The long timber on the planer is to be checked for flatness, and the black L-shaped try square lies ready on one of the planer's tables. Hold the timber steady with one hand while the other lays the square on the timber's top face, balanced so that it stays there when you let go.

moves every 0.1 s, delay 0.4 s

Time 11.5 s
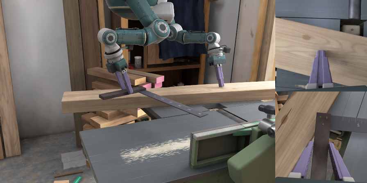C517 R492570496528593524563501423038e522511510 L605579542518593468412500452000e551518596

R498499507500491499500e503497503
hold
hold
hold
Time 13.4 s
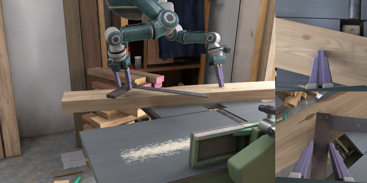C517 R489570506514593534592500461038e530503507 L605579542518593468412500452000e551518596

R495498512500482499500e508490507
R496498511500484499500e507491505
R497499509500487499500e506491502
R498499506501491499500e505493499
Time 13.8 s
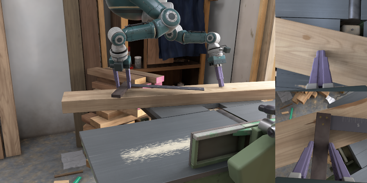C517 R487571511506593536599500483038e533501510 L605579542518593468412500452000e551518596

R498498504501494499500e503495497
Re502497497
R500498500500499499500
R500499500
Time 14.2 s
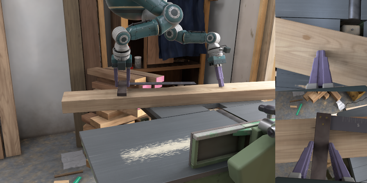C517 R486571516498593536600500506038e536497513 L605579542518593468412500452000e551518596

hold
hold
R500501500
R500504500
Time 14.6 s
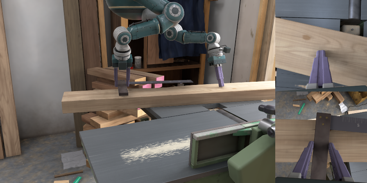C517 R485570517496593536599500511038e536495513 L605579542518593468412500452000e551518596

R500509500
R500512499
R500511499
R500507499
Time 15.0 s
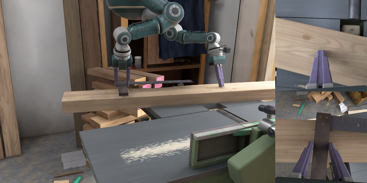C517 R485571517496593536599500512038e536496513 L605579542518593468412500452000e551518596

R500505500
R500505500500500500524
R500503500
hold
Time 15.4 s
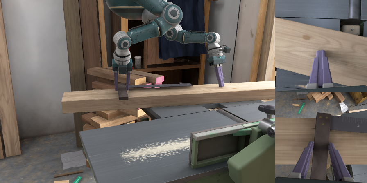C517 R485575517496593536599500511038e535497513 L605579542518593468412500452000e551518596

hold
hold
hold
hold
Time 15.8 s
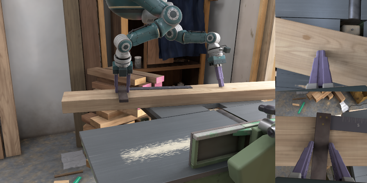C517 R485578517496593536599500511038e535498513 L605579542518593468412500452000e551518596

hold
hold
hold
R499494499500500500518
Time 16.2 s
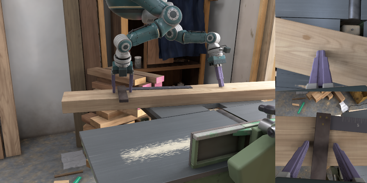C517 R485578517496593536599500511062e535498513 L605579542518593468412500452000e551518596

R500487497 L498504501500500501540
R501477492e507489491 L498500501500500501540
R502469485 L498494502500500500540
R502467473 L496483503500500500540e493503500
R504470463 L495472506500500500540e490503499
R505474459 L490465509500500500540e486505498
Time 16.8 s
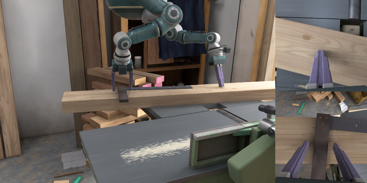C517 R485574516496593536599500511065e535497513 L605579542518593468412500452000e551518596

R504479463 L486463514501500500540e485506501
R503485472 L483466516501500500540
R502491481 L484472515500500501540
R502496491 L488481512500500501540
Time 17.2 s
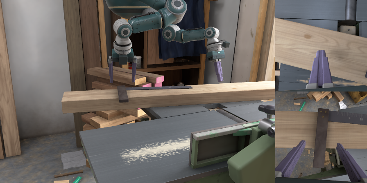C517 R487562505496593536599500511080e538491505 L603571544518593468412500452000e549519596

L492487508500500501540
L496494504501500500540
R500500500 L498498501501500500540
L499500500500500500535
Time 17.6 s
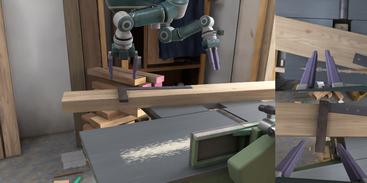C517 R488556495496593537599500511080e538487498 L597558550518593468413500451023e543521598

hold
hold
hold
hold
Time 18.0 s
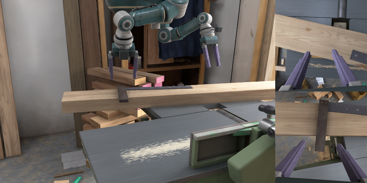C517 R488556495496593536599500511080e538486497 L596556551518593469413501451059e542521599

hold
hold
hold
hold
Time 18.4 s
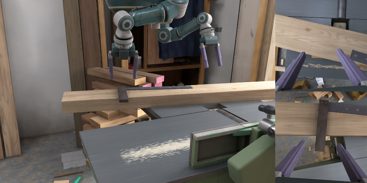C517 R488556495496593536599500511080e538486497 L596556551518593468413500451080e542522599

hold
hold
hold
hold
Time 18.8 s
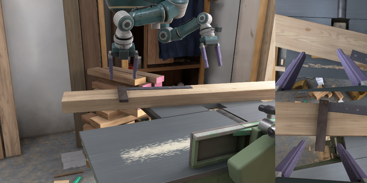C517 R488556495496593536599500511080e538486497 L596556551518593468413500451080e542522599

hold
hold
hold
hold
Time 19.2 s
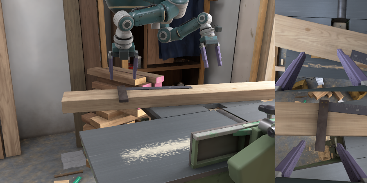C517 R488556495496593536599500511080e538486497 L596556551518593468413500451080e542522599

done
